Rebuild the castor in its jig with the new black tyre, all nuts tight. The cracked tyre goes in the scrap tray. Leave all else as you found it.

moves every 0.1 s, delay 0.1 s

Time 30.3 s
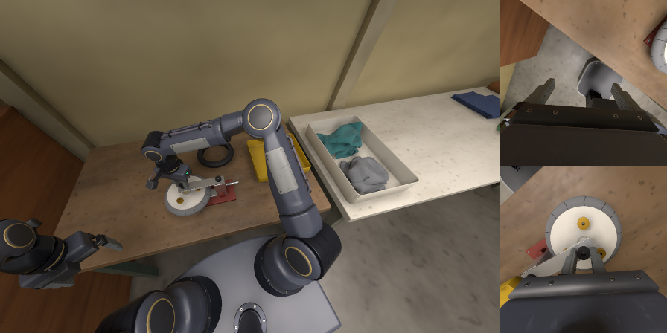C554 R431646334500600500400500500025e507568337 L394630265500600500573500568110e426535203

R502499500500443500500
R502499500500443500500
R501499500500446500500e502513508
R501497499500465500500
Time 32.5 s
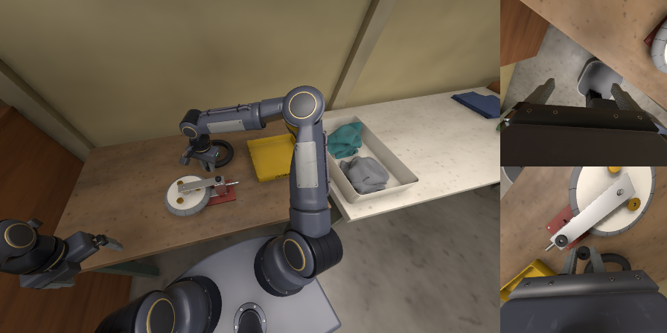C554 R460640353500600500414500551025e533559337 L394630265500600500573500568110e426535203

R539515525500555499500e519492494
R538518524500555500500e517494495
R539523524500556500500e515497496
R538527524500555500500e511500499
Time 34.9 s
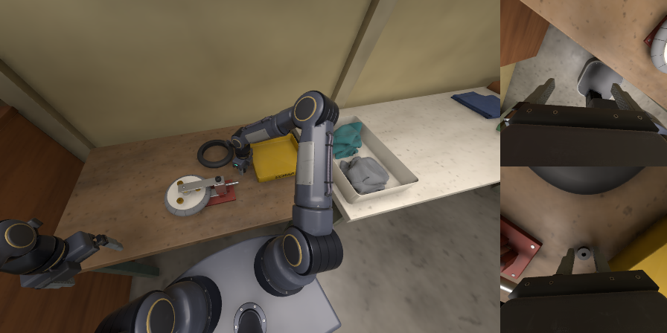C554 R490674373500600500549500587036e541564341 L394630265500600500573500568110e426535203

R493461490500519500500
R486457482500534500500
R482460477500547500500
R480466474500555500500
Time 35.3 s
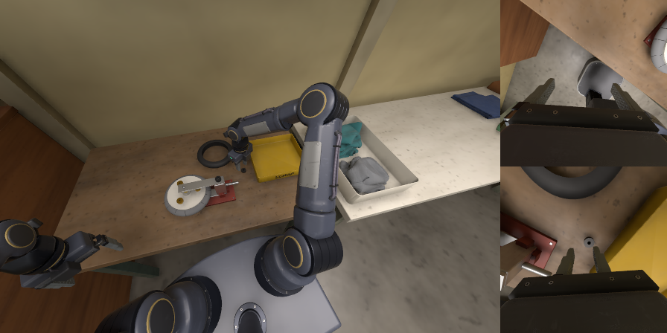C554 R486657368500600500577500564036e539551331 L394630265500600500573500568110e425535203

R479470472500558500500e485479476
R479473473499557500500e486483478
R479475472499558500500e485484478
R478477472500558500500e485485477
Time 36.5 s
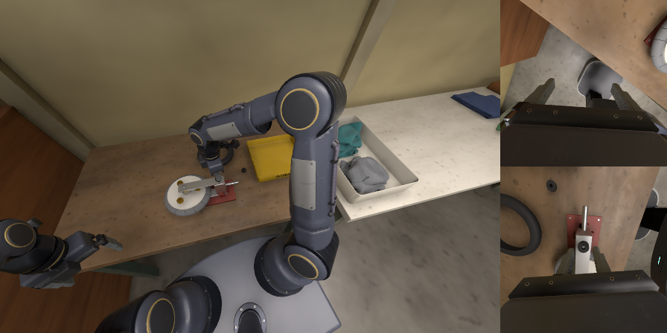C554 R466639343501600500538500408036e523538311 L394630265500600500573500568110e426535203

hold
hold
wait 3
R501505499
R500511499
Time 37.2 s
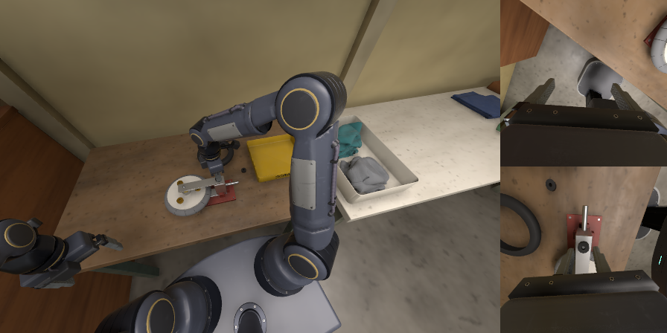C554 R466640343500600500538500407036e523538312 L394630265500600500573500568110e426535203

R500514500
R501513500
R501510500
R501507499
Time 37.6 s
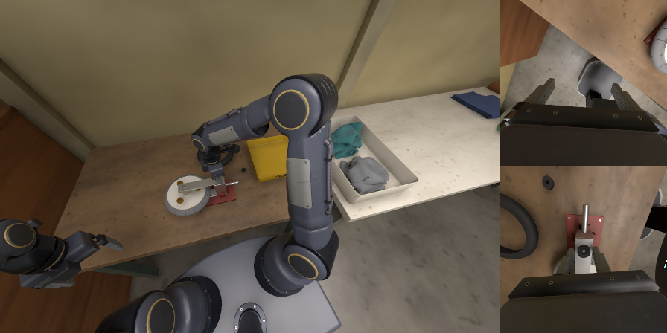C554 R465646343500600500538500407036e521540314 L394630265500600500573500568110e426535203

R501504499
hold
hold
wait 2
R501499499500499500464
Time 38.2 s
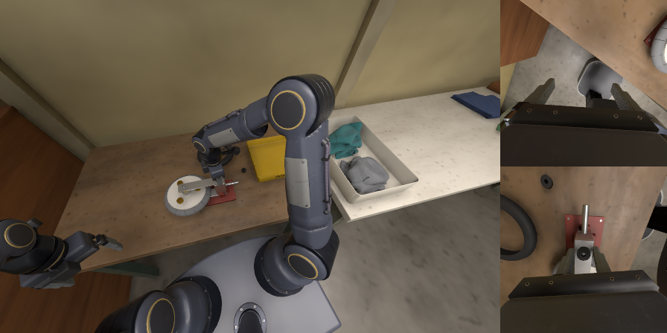C554 R465647343500600500538500407036e520540314 L394630265500600500573500568110e426535203

hold
R501499499500500500500
hold
hold
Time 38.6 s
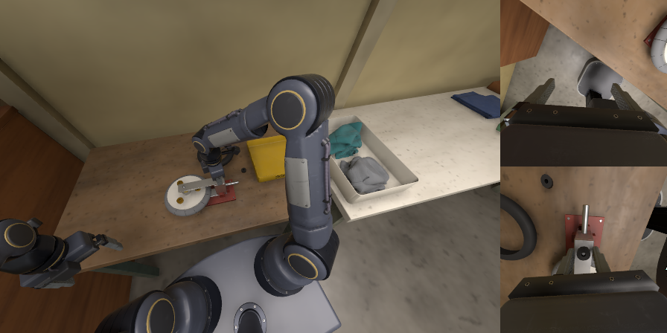C554 R465647343500600500538500408027e520540314 L394630265500600500573500568110e426535203

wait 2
R501499499500499500500
R501499499500495500500
R501499499500488500500
R501499499500476500500
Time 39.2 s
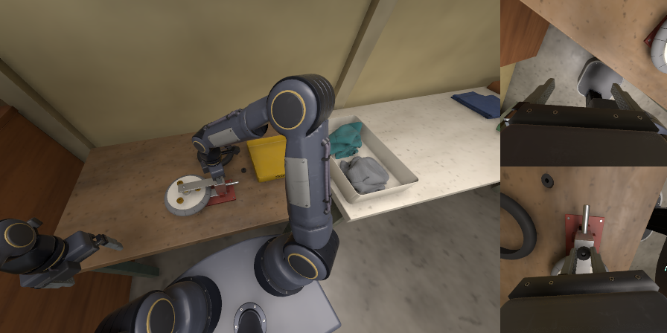C554 R465647343500600500543500410024e521540314 L394630265500600500573500568110e426535203

R501499499500459500500
R501499499500446500500e511507514
R501499499500442500500
R501499499500443500500
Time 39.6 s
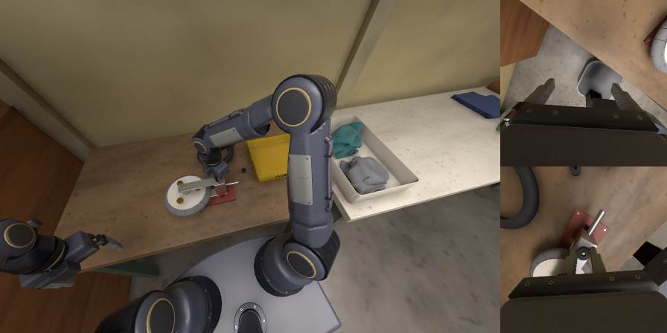C554 R465647343500600500582500443024e523542318 L394630265500600500573500568110e426535203

R501499499500444500500
R501499499500443500500
R501499499500442500500
R501499499500443500500e510510515
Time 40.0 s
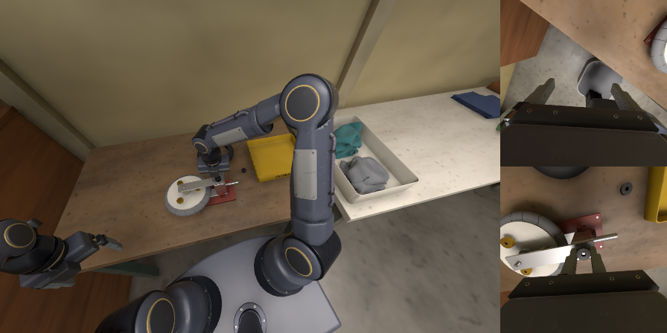C554 R465647343500600500594500533024e528545324 L394630265500600500573500568110e426535203

R501499499500443500500
R501499500500443500500
R501499500500442500500
R501499500500442500500
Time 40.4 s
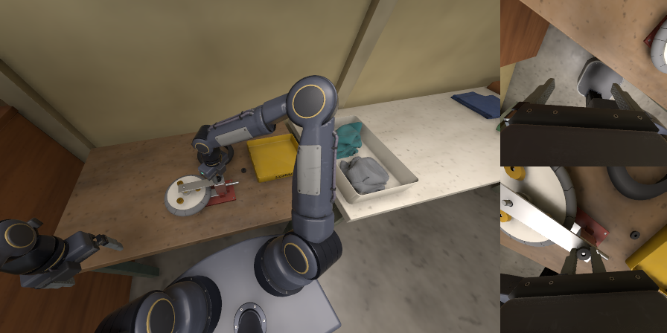C554 R465647343500600500549500587024e531549328 L394630265500600500573500568110e426535203

R501499500500442500500
R501499500500442500500e508514513
R501499500500442500500
R501499499500443500500
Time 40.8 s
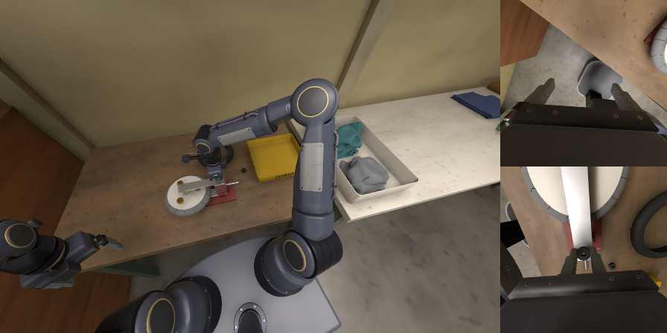C554 R465647343500600500457500590024e536555334 L394630265500600500573500568110e426535203

R501499499500444500500
R501499499500443500500
R501499499500443500500e506516513
R501499499500441500500
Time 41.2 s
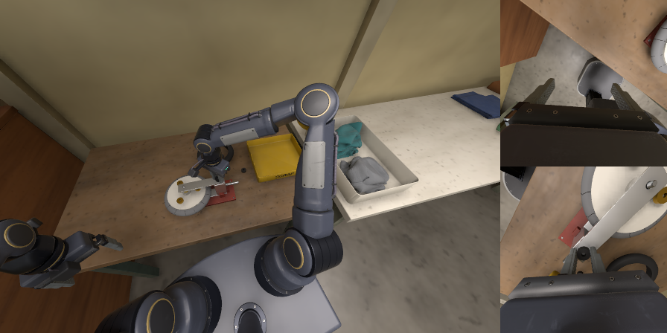C554 R465647343500600500404500529024e539560339 L394630265500600500573500568110e426534203

R501499499500443500500
R501499499500442500500
R501499499500442500500e504517510
R501499499500456500500
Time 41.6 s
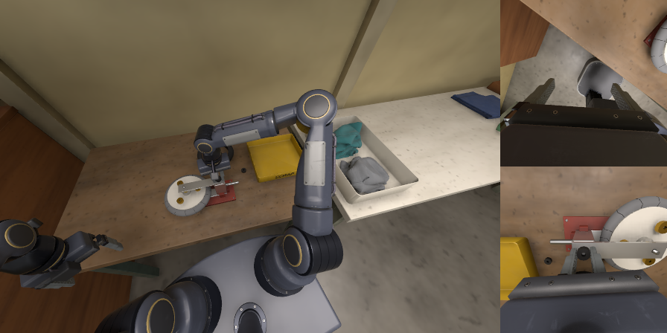C554 R465647343500600500414500449024e541566343 L394630265500600500573500568110e426535203

R501499499500477500500
hold
hold
hold
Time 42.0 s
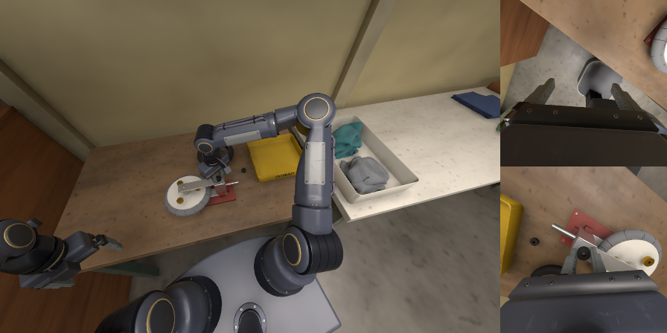C554 R465646343500600500434500425024e541568344 L394630265500600500573500568110e426535203

hold
R501499499500501500512
R501499499500503500500
R501499499500508500500
R501499499500516500500
R500500500500532500500
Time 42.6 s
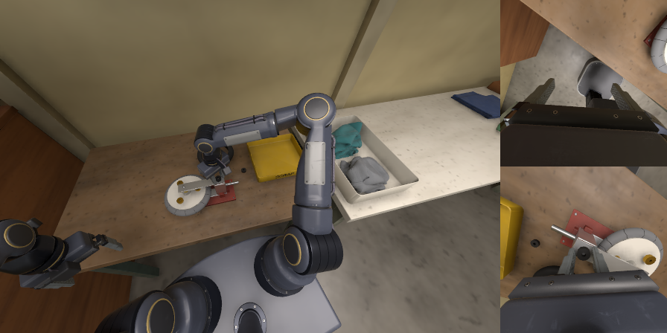C554 R465646343500600500430500429037e541567343 L394630265500600500573500568110e426535203

R500500500500548500500e495489493
R501499499500555500500
R501499499500558500500
R501499499500558500500e494486490
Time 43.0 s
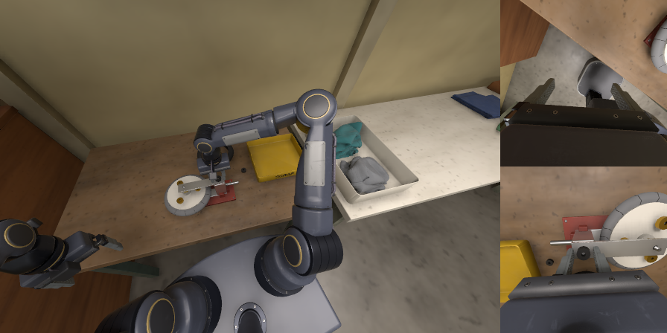C554 R465647343500600500400500492036e539561339 L394630265500600500573500568110e426535203

R500499500500558500500
R501499499500557500500
R501499499500558500500
R501499499500557500500e493489490
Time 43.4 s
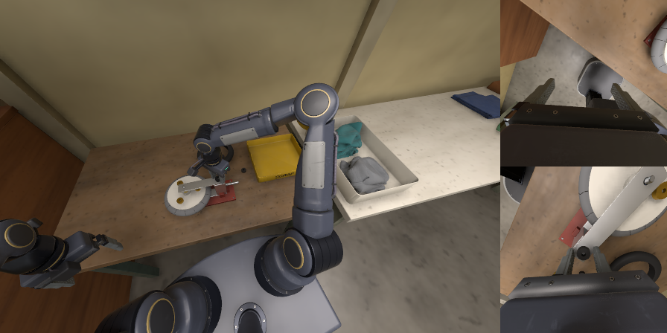C554 R465647343500600500421500562036e537557336 L394630265500600500573500568110e426535203

R501500500500557500500
R501500500500558500500
R500499499500557500500
R500499499500557500500e492491490
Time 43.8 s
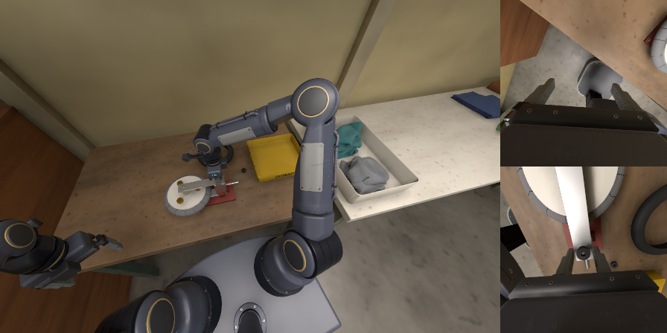C554 R465647343500600500493500600036e534552331 L394630265500600500573500568110e426535203

R501499499500558500500
R501500499500558500500
R501499499500557500500
R501499500500556500500
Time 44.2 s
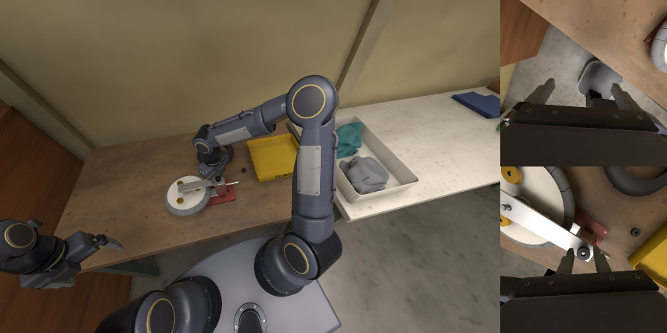C554 R465647343500600500577500564036e529546325 L394630265500600500573500568110e426535203

R501499500500557500500
R501499499500557500500e492494490
R501499499500557500500
R501500500500558500500
